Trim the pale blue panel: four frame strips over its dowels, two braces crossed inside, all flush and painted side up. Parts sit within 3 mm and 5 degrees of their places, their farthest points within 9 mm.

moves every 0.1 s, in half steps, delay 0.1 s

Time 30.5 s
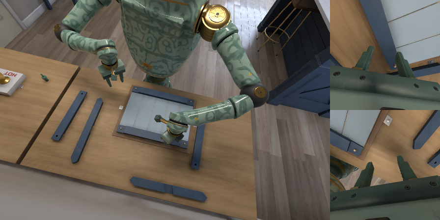C562 R453669374500600500416500445055e395630414 L527681303500600500571500570053e595606325

L573500480500556498500
L573500478498556498497
L573500478498556500500
L573500480500558500500
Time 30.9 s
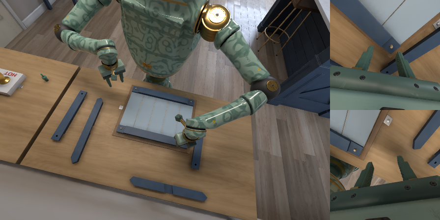C562 R453669374500600500416500445055e395630414 L543681298500600500594500534053e605603331

L571498481500556500500
L563502483500550498500
L549508486498540500500
L533518491500528500500
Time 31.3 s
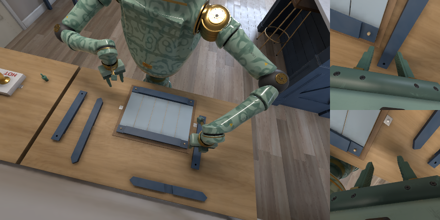C562 R453669374500600500416500445055e395630414 L560681293500600500599500489050e612600336

L520530494500516500500
L508530497
L502516500
hold
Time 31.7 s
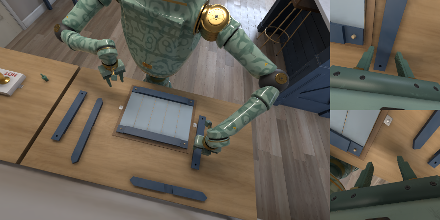C562 R453669374500600500416500445055e395630414 L565686292499600500597501475050e612602337

hold
hold
hold
L500510500
L500522502
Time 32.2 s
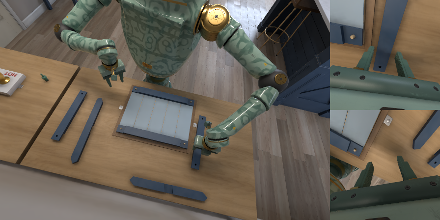C562 R453669374500600500416500445055e395630414 L565687292500600500597500475050e612602337

L498532502500500498500
L500534500
L500532502e489506491
L500528502e489506491
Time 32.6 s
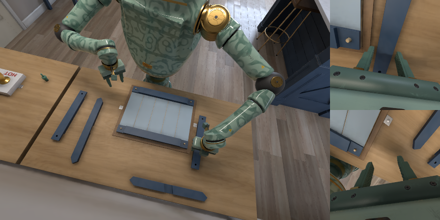C562 R453669374500600500416500445055e395630414 L564692292500600500597500475050e611605336

L500514500500500500500
hold
hold
L500500500500500500474
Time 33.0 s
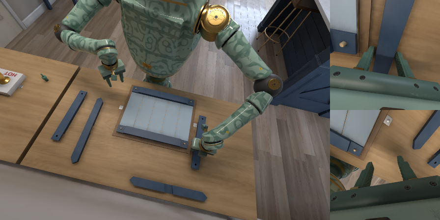C562 R453669374500600500416500445055e395630413 L565697292501600500597499475050e609605335

L500500500
hold
hold
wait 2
L500480502
